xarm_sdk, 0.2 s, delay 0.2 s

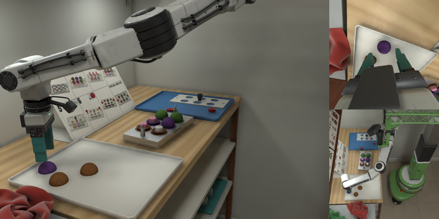R 755 383 64, 0 0 -100, 49 -87 1, 64. Base. Camera 128 958 448, 39 -86 -32, -91 -41 -1
arm.set_servo_cartesian([754.6, 382.7, 63.8, 179.7, 0.0, 29.6])
arm.set_gripper_position(575)
base.move(0.0, 0.0, 0.0)

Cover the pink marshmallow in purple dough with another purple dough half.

arm.set_servo_cartesian([755.3, 382.1, 58.2, 179.8, -0.2, 29.7])
arm.set_gripper_position(580)
base.move(0.1, 0.0, 0.0)
